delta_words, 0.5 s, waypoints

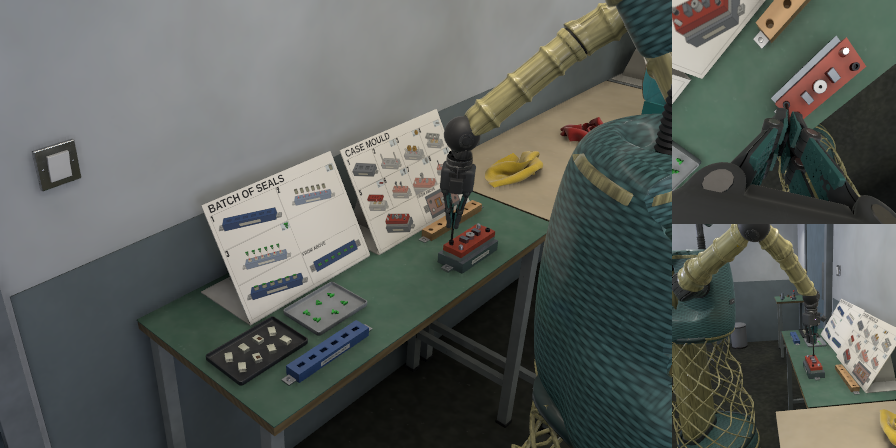R 302 912 1598, -1 100 0, 97 0 -24, 5. Base. Camera 1058, 0 50 86, 100 0 0

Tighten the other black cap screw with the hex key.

R left 9 down 1 away 7 cw 44 tipright 1 close 5 B500500500
